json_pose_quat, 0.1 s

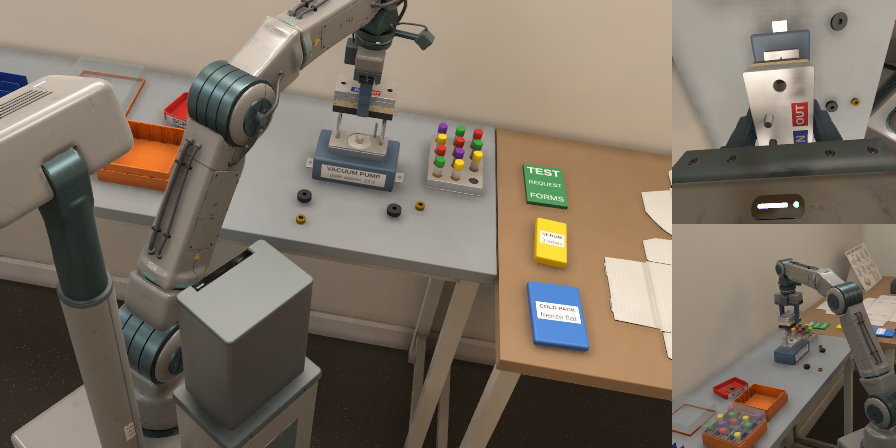R 117 -532 170, -1 1 -100, -57 82 1, 54. Base. Camera -530 354 931, 43 -56 -70, -73 -67 9
{"arm": {"position": [0.117, -0.532, 0.170], "rotation": [0.002, 0.296, -0.955, -0.005], "gripper": 0.054}, "base": [0.000, 0.000, 0.000]}

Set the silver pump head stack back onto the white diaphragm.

{"arm": {"position": [0.117, -0.532, 0.164], "rotation": [0.001, 0.296, -0.955, -0.004], "gripper": 0.044}}
